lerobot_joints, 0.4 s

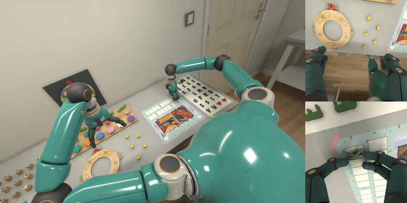R joints 110 58 -72 93 -88 90 72, 556 -149 10, -1 0 -100, -98 22 1, 28, tips 0 -24 129, 12 22 131, -12 19 130. L joints 106 101 -37 115 -60 115 -39, 385 339 235, 0 -1 -100, 0 -100 1, 126, tips 0 75 145, 12 -74 147, -12 -74 147. Torso joints 342. Base. Camera -43 298 717, 66 -30 -69, -55 -82 -17
{"right_j1.pos": 109.7, "right_j2.pos": 58.5, "right_j3.pos": -71.8, "right_j4.pos": 92.9, "right_j5.pos": -88.2, "right_j6.pos": 89.8, "right_j7.pos": 71.8, "right_grip.pos": 22, "right_thumb_x.pos": 0.0, "right_thumb_y.pos": -24.0, "right_thumb_z.pos": 129.1, "right_index_x.pos": 11.5, "right_index_y.pos": 22.3, "right_index_z.pos": 130.5, "right_middle_x.pos": -11.5, "right_middle_y.pos": 19.5, "right_middle_z.pos": 129.5, "left_j1.pos": 106.0, "left_j2.pos": 100.5, "left_j3.pos": -36.8, "left_j4.pos": 114.5, "left_j5.pos": -60.0, "left_j6.pos": 115.4, "left_j7.pos": -38.8, "left_grip.pos": 100, "left_thumb_x.pos": 0.0, "left_thumb_y.pos": 75.1, "left_thumb_z.pos": 145.4, "left_index_x.pos": 11.5, "left_index_y.pos": -74.0, "left_index_z.pos": 146.6, "left_middle_x.pos": -11.5, "left_middle_y.pos": -74.0, "left_middle_z.pos": 146.6, "t1.pos": 342.5, "forward.pos": 0.0, "left.pos": 0.0, "turn_left.pos": 0.0}

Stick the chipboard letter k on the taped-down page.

{"right_j1.pos": 108.9, "right_j2.pos": 58.3, "right_j3.pos": -72.1, "right_j4.pos": 92.6, "right_j5.pos": -88.7, "right_j6.pos": 89.1, "right_j7.pos": 71.9, "right_grip.pos": 19, "right_thumb_x.pos": 0.0, "right_thumb_y.pos": -22.6, "right_thumb_z.pos": 128.3, "right_index_x.pos": 11.5, "right_index_y.pos": 19.7, "right_index_z.pos": 129.6, "right_middle_x.pos": -11.5, "right_middle_y.pos": 19.2, "right_middle_z.pos": 129.4, "left_j1.pos": 106.0, "left_j2.pos": 100.5, "left_j3.pos": -36.8, "left_j4.pos": 114.5, "left_j5.pos": -60.0, "left_j6.pos": 115.4, "left_j7.pos": -38.8, "left_grip.pos": 100, "left_thumb_x.pos": 0.0, "left_thumb_y.pos": 75.1, "left_thumb_z.pos": 145.4, "left_index_x.pos": 11.5, "left_index_y.pos": -74.0, "left_index_z.pos": 146.6, "left_middle_x.pos": -11.5, "left_middle_y.pos": -74.0, "left_middle_z.pos": 146.6, "t1.pos": 342.5, "forward.pos": 0.0, "left.pos": -0.2, "turn_left.pos": 0.0}
